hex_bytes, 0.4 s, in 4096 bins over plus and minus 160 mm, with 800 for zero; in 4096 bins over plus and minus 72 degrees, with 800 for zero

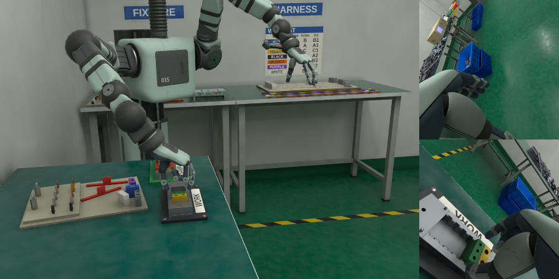R -85 358 855, 0 100 1, 100 0 5, 27, tips 12 12 104, 12 66 105, 5 37 62, -8 34 55. L 311 180 1356, 0 100 0, -66 0 75, 81, tips 13 10 103, 18 -89 104, 3 -89 105, -11 -90 102. Base. Camera 416, -1 27 96, 100 3 0

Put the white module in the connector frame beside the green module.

8814887967FB7FEAEFABF8008008008008008008008008008008008007FE7FF801800800800000800800800800800800800800800800800800800800800
